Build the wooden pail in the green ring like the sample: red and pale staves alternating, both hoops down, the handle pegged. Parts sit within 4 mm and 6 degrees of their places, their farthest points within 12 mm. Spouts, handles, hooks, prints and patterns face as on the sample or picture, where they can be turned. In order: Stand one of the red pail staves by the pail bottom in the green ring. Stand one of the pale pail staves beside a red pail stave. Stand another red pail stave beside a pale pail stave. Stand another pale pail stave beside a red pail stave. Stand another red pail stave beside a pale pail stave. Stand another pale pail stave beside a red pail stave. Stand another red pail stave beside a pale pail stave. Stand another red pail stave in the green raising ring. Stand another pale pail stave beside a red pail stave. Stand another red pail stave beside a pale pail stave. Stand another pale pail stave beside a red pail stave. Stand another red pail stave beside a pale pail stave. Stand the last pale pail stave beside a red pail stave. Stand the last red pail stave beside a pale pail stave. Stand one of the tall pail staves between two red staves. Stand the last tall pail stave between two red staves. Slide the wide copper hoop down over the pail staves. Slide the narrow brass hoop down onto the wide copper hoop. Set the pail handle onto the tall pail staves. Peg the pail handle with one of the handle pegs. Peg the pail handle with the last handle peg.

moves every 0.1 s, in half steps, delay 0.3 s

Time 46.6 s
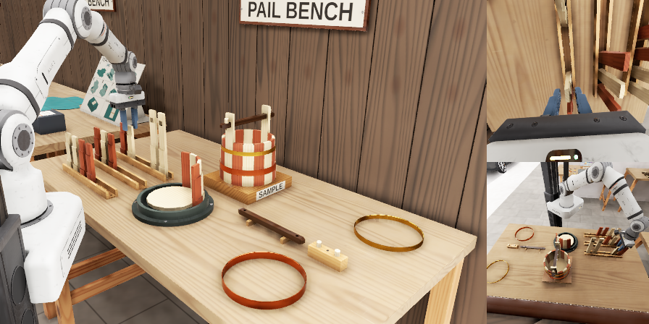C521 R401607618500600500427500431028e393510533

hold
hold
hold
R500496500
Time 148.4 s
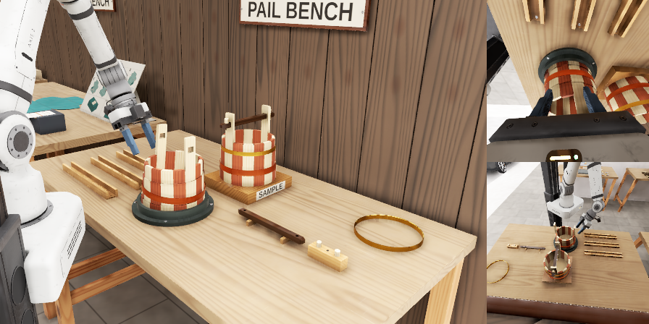C521 R433602539540588474555500584060e396476497

R500512500
hold
hold
R504506488501490502500
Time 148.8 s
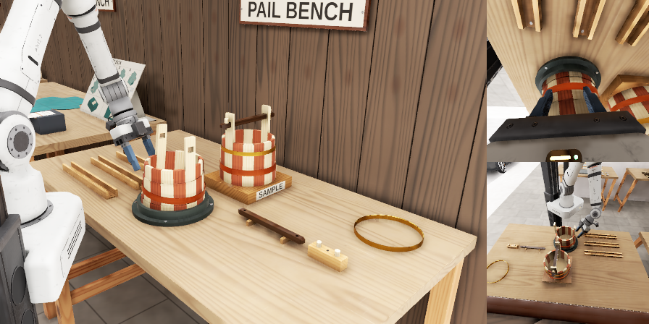C521 R433612539540588474555500584060e398482506

R507514478501480504500
R507522478501480504500
R505526487501486502500
R501528494
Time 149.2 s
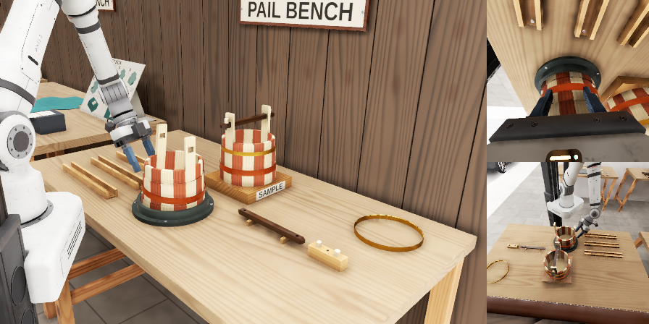C521 R433613538540588476551500586060e398481505

R498526497
R496532498
R497532499
R497524499
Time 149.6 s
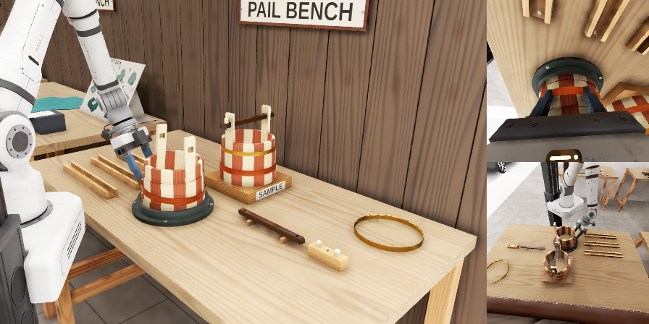C521 R434617536541589480543500590060e399482506

R499522496
R502522496
hold
hold
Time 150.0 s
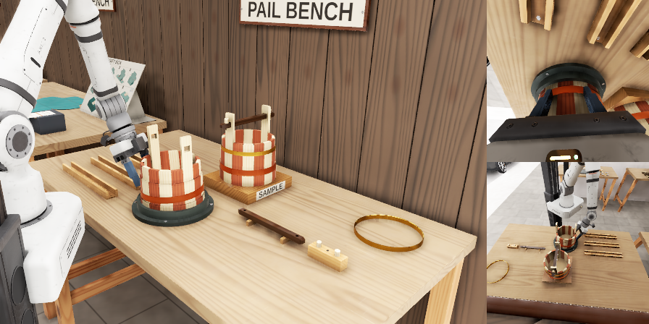C521 R433621536541589481543499590060e400485510

R501506497
R497488499
R497460502
R494432506
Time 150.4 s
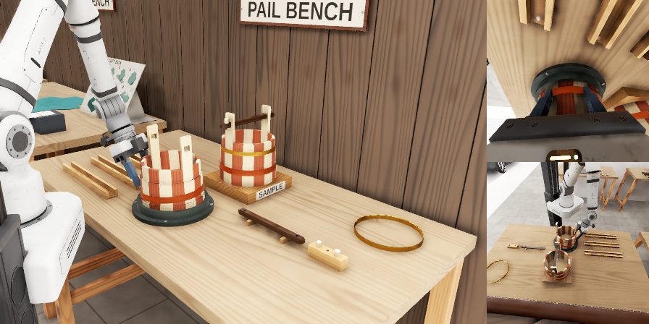C521 R433622536542588480544500590060e399485510

R498410511
R502404513
R504420509
R503446505
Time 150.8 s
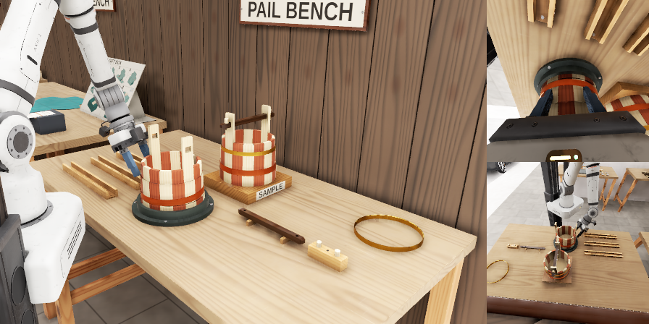C521 R432612537541589480544500590060e398481504

R502472503
hold
hold
hold
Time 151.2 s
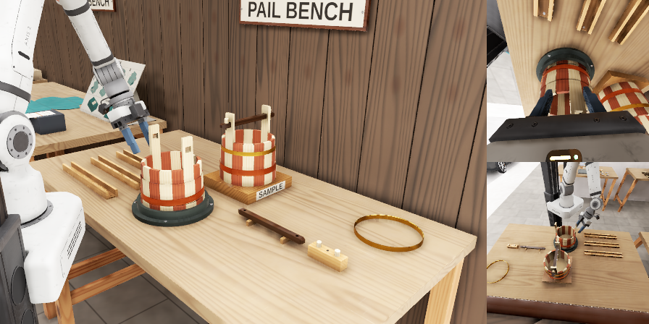C521 R433598538540589480543500590060e395474493

R500480500
R500454500
R500420500
R502400499502502499500
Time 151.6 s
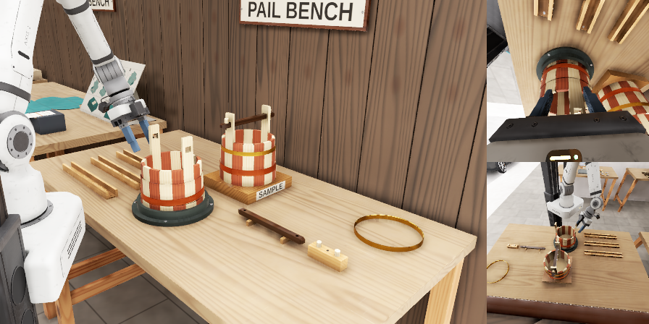C521 R433597539541589480544501590060e395473493

R510402500508514502500
R522420504514528503500
R538446510522550507500
R551468514530568509500
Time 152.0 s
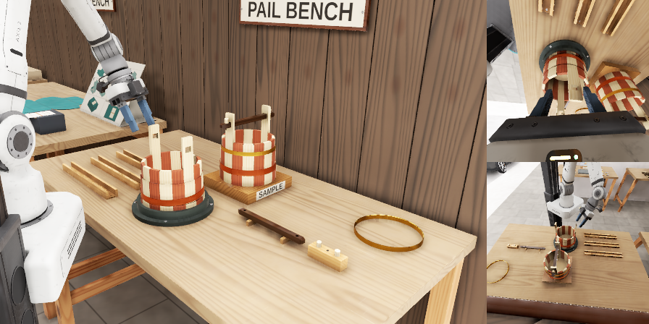C521 R433580539540589481545499589060e392469482

R559480516533582509500
R562484516529588511500
R560490517526586514500
R557506517522580512500
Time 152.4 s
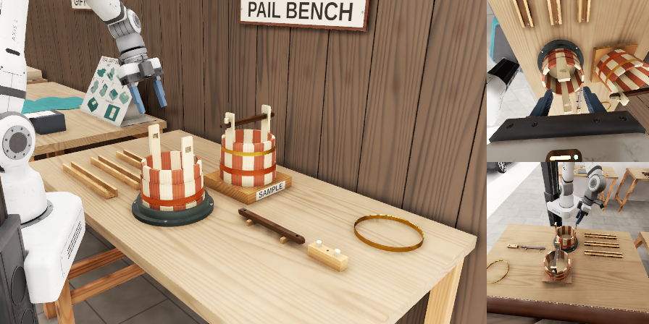C521 R441570541528594483576489564060e394467476

R548538514517570510500
R539572512511558509500
R534600511507552510500
R533612509507550510500
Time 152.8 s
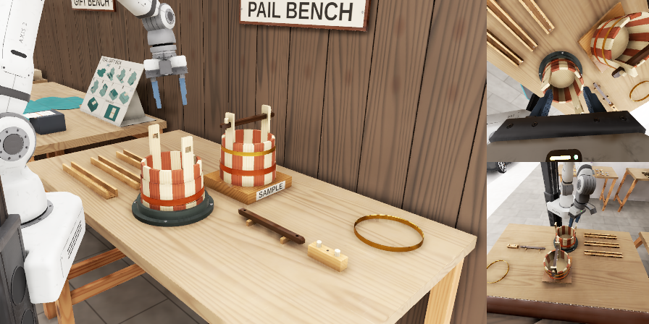C521 R453569545511599489599490507060e402469480

R527612508506542508500
R522604507503532505500
R512596504502518503500
R504588502
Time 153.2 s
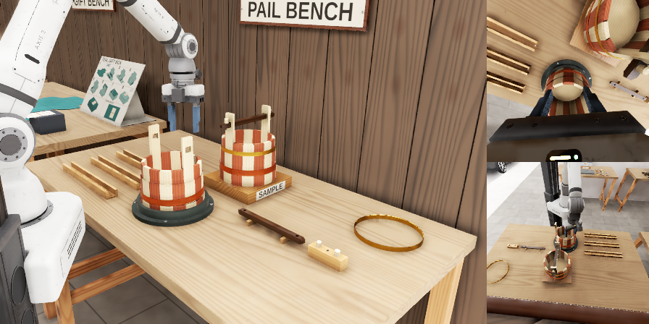C521 R460590547499600492595498469060e414476490

R500572500500500500500
R497552499
R499528498
hold
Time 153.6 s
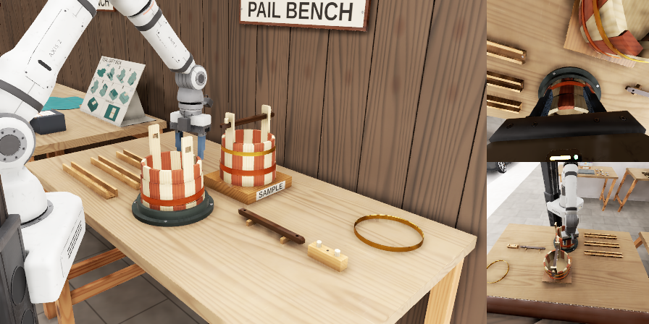C521 R463609548496600493591501458060e423485498

hold
hold
R498510497
R496520493
R497526495
